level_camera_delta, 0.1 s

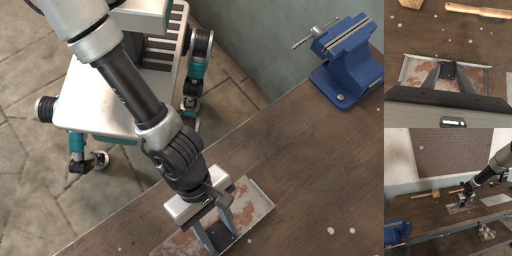R 59 842 120, 31 87 -38, -77 0 -64, 50. Camera 1742, 0 92 40, 100 0 0

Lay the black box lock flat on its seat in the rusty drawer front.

R500501500500500500524
